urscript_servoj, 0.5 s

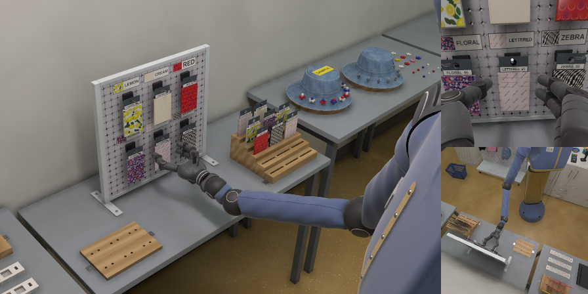R joints 9 27 -5 70 26 0 126, 915 -698 921, 89 -46 3, -46 -88 -11, 88, tips 0 -56 177, 15 55 178, -15 55 178. Torso joints 915. Base. Camera 221 834 2076, 26 -79 -56, -94 -34 5
servoj([0.1580, 0.4630, -0.0908, 1.2283, 0.4591, 0.0006, 2.1936])
rq_move(107)
set_thumb([0.000, -0.056, 0.177])
set_index([0.015, 0.055, 0.178])
set_middle([-0.015, 0.055, 0.178])
set_torso([0.915])
set_base([0.000, 0.000, 0.0000])

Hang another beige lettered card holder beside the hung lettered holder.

servoj([-0.0469, 0.5224, -0.0385, 1.4218, 0.4837, -0.0462, 2.2409])
rq_move(115)
set_thumb([0.000, -0.054, 0.177])
set_index([0.015, 0.053, 0.178])
set_middle([-0.015, 0.053, 0.178])
set_torso([0.914])
set_base([0.000, 0.000, 0.0004])
